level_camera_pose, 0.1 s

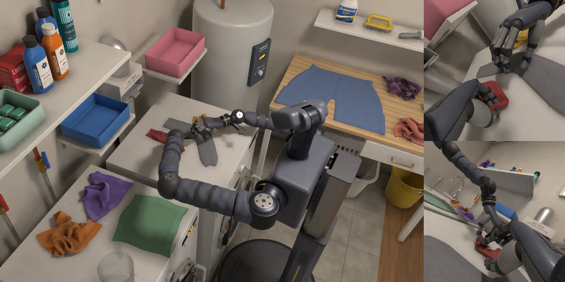R 9 1311 1319, -66 70 -28, -64 -72 -26, 41, tips 15 19 125, 21 75 126, 4 75 125, -13 75 122, -28 77 109. L -84 1342 1267, 0 100 3, 12 3 -99, 4, tips 15 -40 122, 20 -59 124, 4 -59 125, -13 -56 122, -28 -58 109. Base. Camera 2224, 4 71 70, 100 -6 0
R502828580434570472436428474041t500500500i500500500m500500500r500500500l500500500 L479836567500600503512503401004t500500500i500500500m500500500r500500500l500500500 B500500500

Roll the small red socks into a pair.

Ri500499500r500499500 L479834567501600494512494401000t500495499i500503499m500502499
